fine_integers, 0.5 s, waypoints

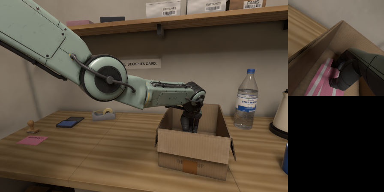R 622 -444 28, -8 5 -100, 98 -20 -9, 43, tips 20 25 149, 27 87 150, 5 87 150, -16 88 145. Camera -28 -381 417, 94 20 -28, 19 -98 -5
62200,-44358,2830,-23618,-19287,423,4322,1957,2462,14850,2673,8711,14980,524,8676,14957,-1591,8751,14502

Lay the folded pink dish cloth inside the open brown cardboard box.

63651,-44531,2577,-23609,-19286,432,4374,1955,2493,14828,2718,8695,14998,517,8770,15003,-1596,8758,14498
